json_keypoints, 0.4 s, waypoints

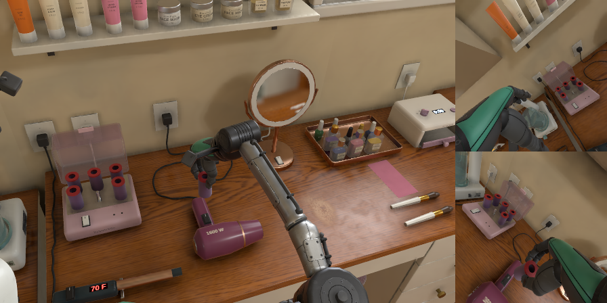R 505 -439 950, 0 0 -100, 97 25 0, 25, tips 16 26 124, 24 64 125, 5 67 125, -10 43 56, -22 42 51. L 495 -47 1150, 0 0 -100, -100 0 0, 96, tips 15 12 123, 21 -106 124, 4 -106 125, -13 -107 122, -28 -104 102. Camera -132 -250 1627, 70 -27 -67, -33 -94 4
{"right": {"points": [505.0, -439.6, 1070.4, 482.9, -445.1, 950.5, 526.4, -433.7, 950.4], "thumb": [15.9, 25.5, 124.3], "index": [23.8, 64.3, 125.5], "middle": [5.5, 66.8, 125.0], "ring": [-10.0, 42.9, 55.7], "little": [-21.9, 41.7, 50.6]}, "left": {"points": [495.3, -47.1, 1269.9, 437.3, -47.1, 1149.9, 553.3, -47.1, 1150.0], "thumb": [15.1, 12.0, 123.1], "index": [21.1, -105.7, 124.2], "middle": [4.0, -106.2, 125.3], "ring": [-12.5, -106.9, 121.6], "little": [-28.1, -104.4, 102.2]}}

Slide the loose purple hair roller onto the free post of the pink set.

{"right": {"points": [574.4, -307.2, 1070.7, 563.0, -315.1, 950.5, 587.6, -297.8, 950.8], "thumb": [14.9, 39.5, 121.3], "index": [22.7, 58.0, 123.8], "middle": [5.5, 60.1, 122.5], "ring": [-9.9, 42.5, 55.9], "little": [-21.5, 41.5, 50.9]}, "left": {"points": [495.2, -47.0, 1269.9, 437.3, -47.0, 1149.9, 553.3, -47.0, 1149.9]}}
